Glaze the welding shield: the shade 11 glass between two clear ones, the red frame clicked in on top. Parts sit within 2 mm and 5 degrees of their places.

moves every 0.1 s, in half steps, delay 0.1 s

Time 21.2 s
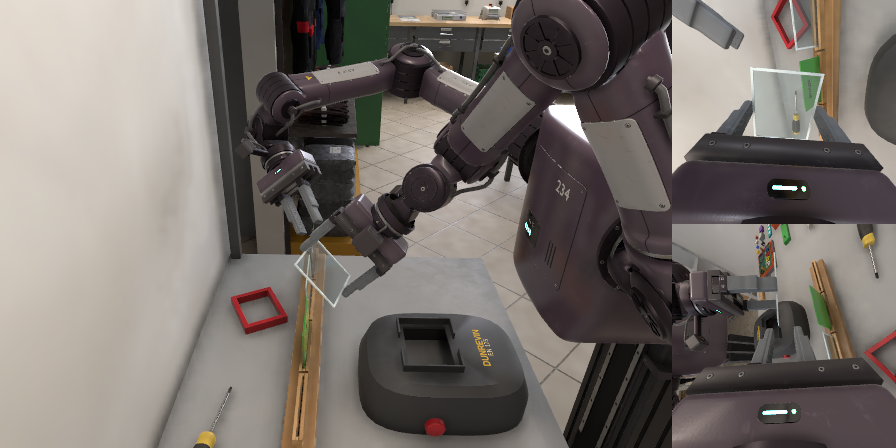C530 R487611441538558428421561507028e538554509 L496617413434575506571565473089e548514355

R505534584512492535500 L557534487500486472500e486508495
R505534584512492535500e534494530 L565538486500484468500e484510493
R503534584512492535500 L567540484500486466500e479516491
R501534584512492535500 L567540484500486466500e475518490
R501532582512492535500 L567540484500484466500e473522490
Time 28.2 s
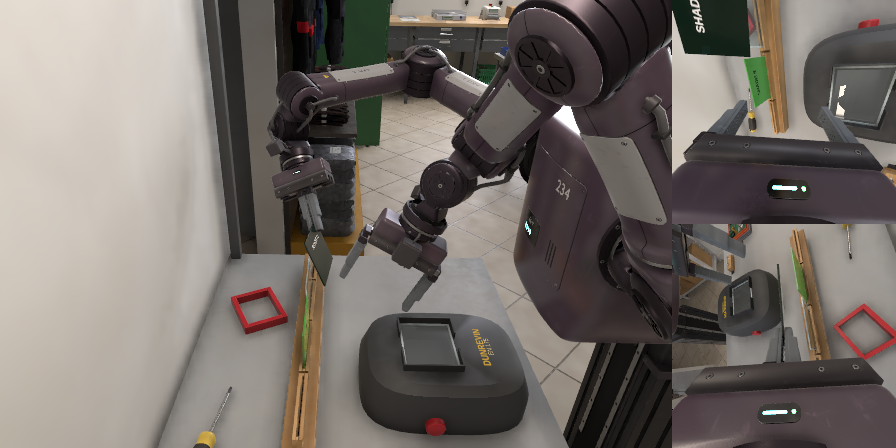C530 R490619448531568434412547508002e543559516 L511621411451587503585549480104e548514350

R508470404488510467500 L447458507498512530500e517490509
R508470404488510467500 L447458507498512532500e515490511
R507472418492508473500 L456464505500510526500e511494509
R506478442493504482500 L470474504501506518500
R504488466495502490500 L484484501501504512500
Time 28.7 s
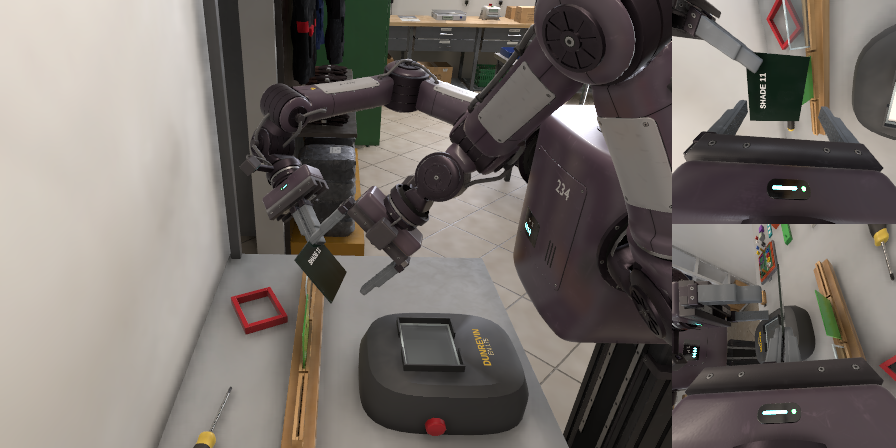C530 R491612425543552426429570508002e534565509 L498612413432573508569567473104e552512352

R503494486498502496500
hold
hold
hold
hold
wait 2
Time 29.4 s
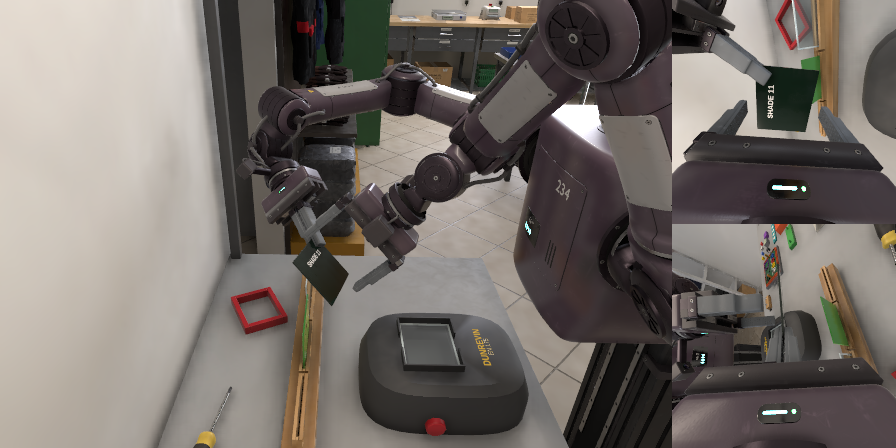C530 R491612424543551425430571508002e534566508 L497611413430571509567569472104e552512352

L504500498
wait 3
L494508498
L484516499
L482518501
L484516499
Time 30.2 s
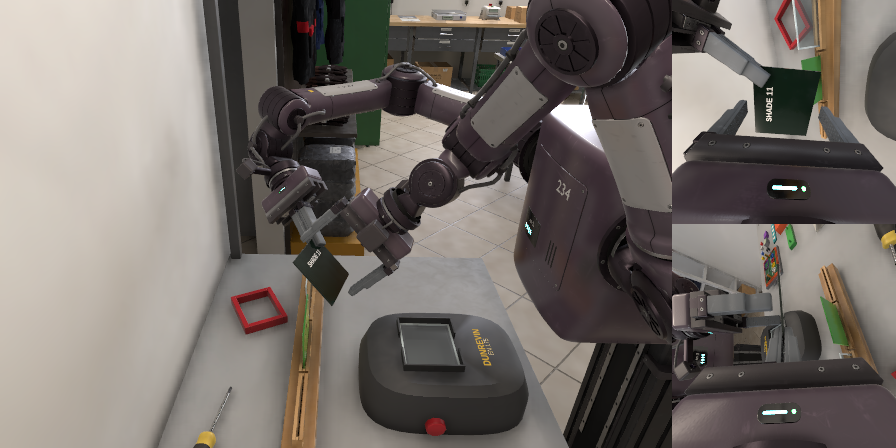C530 R491612424543551425430571508002e534566508 L494614413430571508567569472104e550513354

L492510498
L500502498
hold
L504498498498500500482
hold
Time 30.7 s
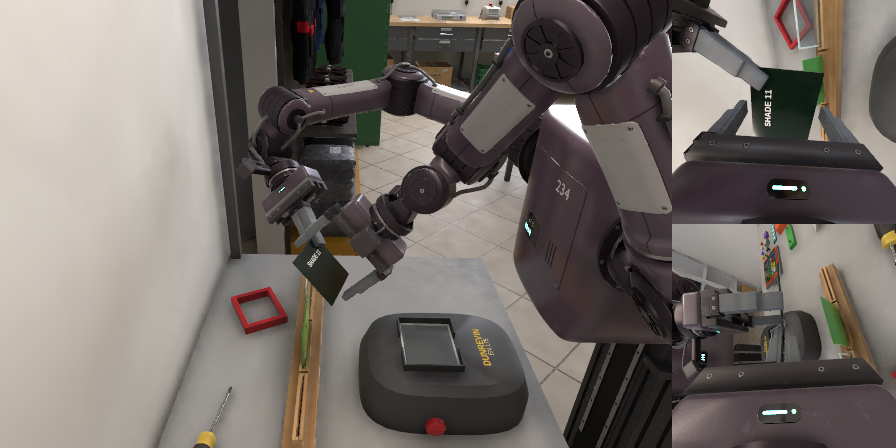C530 R491611424543551425430571508002e534566508 L493616413430571508567569472104e549514354

hold
hold
hold
L502498498502500500494
L502498498
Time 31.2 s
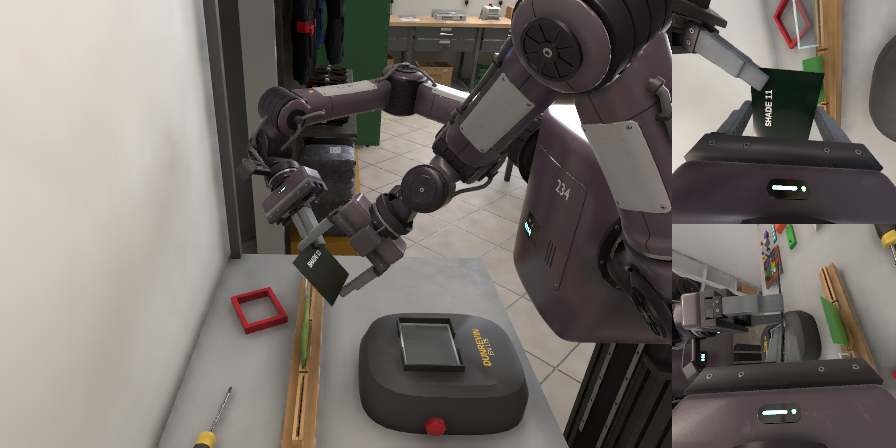C530 R491612424543551426430571508002e534566508 L493615413430571508567569472089e549514354

hold
R504500498498500500500
hold
R502498498
hold
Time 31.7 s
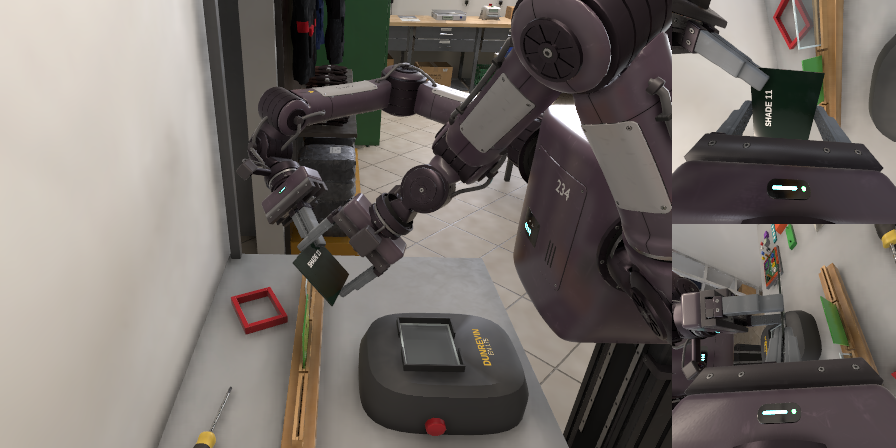C530 R491612424543551425430571508002e534566508 L493616413430571508567569472089e549514354

hold
R504498498500500500526
hold
hold
hold
hold
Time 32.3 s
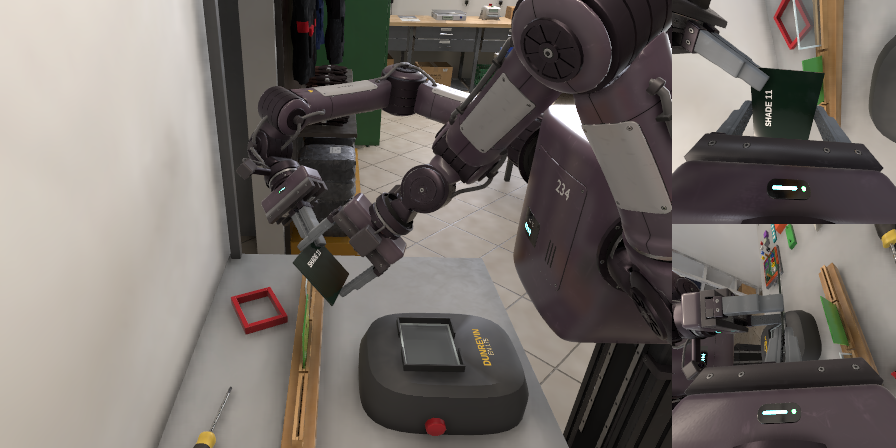C530 R492612424543551426430571508018e534566508 L493615413430571508567569472089e548514354

hold
R500498500
R491486515
R484478533500500502500e501458488 L504500498
R483484543503498512500e508450495 L506500498500498500500
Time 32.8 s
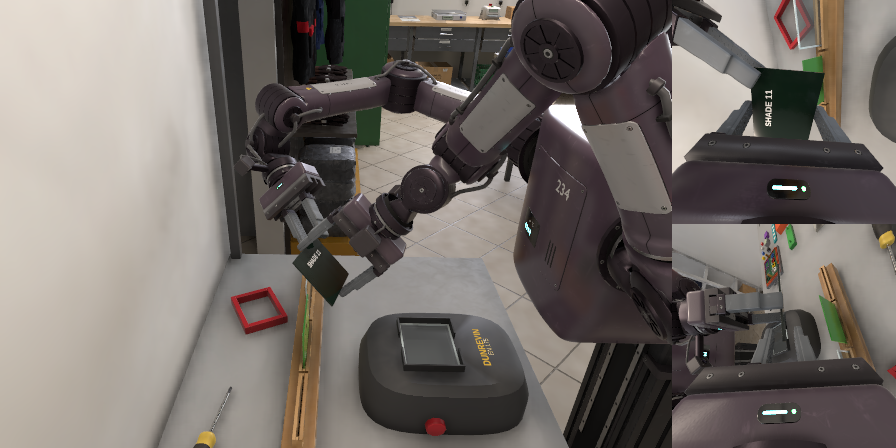C530 R489609428543551425430571508028e534561507 L493616413430571508567569472089e548514354

R489500545507496520500e512460499 L512504497498498496500
R498518540508494527500 L528514494499494488500
R502530534510492533500 L545526489499490478500
R504534534512492535500 L557534485500488472500e488508493
R502534534512492535500 L563540484500486468500e484510493
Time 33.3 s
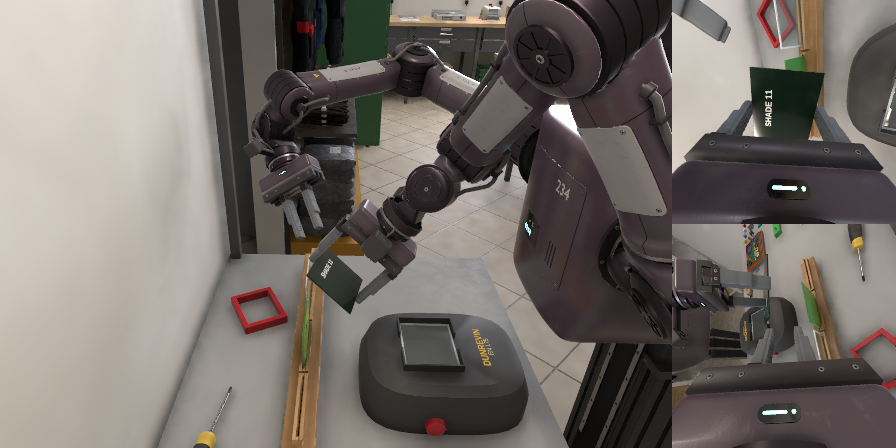C530 R487615440531567432413549508028e540556513 L502621411442581503579557477089e547515354

R502534534512492535500 L567540486500484466500e478516493
R502532534512492535500 L567540484500484466500e475520490
R502534536512492535500 L567540484498486466500e473522490
R500534534512492535500 L569538486498486466500e473524490
R502542532510492533500 L569538486500486466500e471526490
